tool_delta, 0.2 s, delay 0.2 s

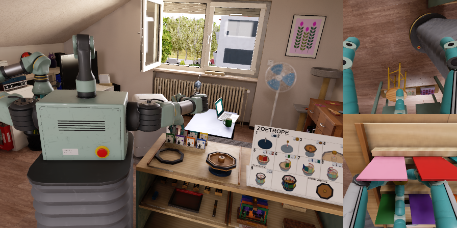R 63 659 1384, -1 100 -5, 69 -3 -72, 22, tips 0 -18 146, 17 10 146, -17 10 146. L -593 427 1113, 0 100 0, 100 0 10, 142, tips 0 82 147, 71 -41 147, -71 -41 147. Base. Camera 1588, 2 34 94, 100 -6 0

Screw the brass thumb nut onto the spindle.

R496543419500501498485t500507497i491493496m509496496 L499499500 B500500500
